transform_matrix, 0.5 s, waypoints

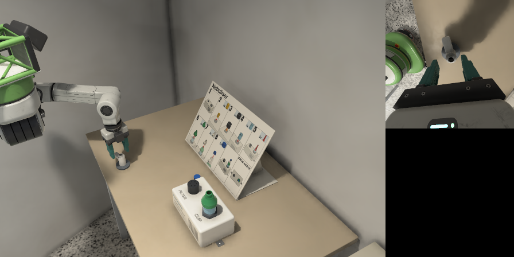R 657 83 839, 0 0 -100, 99 -12 0, 54. Base. Camera 120 -950 1758, 55 59 -59, 71 -70 -5
matrix: 0.122 0.993 0.004 0.657 0.993 -0.122 -0.001 0.083 -0.001 0.004 -1.000 0.839; gripper: 0.054
base: 0.000 0.000 0.000

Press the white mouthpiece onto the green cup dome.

matrix: 0.029 1.000 0.001 0.660 1.000 -0.029 -0.003 0.081 -0.003 0.001 -1.000 0.793; gripper: 0.043
